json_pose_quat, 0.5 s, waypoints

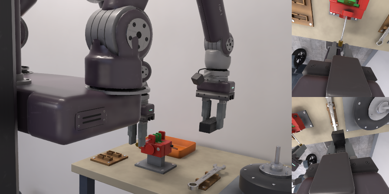R 414 -251 211, 1 1 -100, 1 -100 -1, 31. L 371 -20 121, 1 0 -100, 1 -100 0, 26. Base. Camera -443 -603 427, 81 56 -16, 57 -82 4
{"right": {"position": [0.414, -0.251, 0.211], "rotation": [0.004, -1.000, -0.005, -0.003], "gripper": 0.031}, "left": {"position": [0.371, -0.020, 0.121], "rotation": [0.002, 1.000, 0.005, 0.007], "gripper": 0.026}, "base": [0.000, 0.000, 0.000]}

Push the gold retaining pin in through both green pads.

{"right": {"position": [0.415, -0.251, 0.211], "rotation": [-0.001, -1.000, 0.000, 0.001], "gripper": 0.000}, "left": {"position": [0.372, -0.020, 0.109], "rotation": [0.002, 1.000, 0.004, 0.005]}}
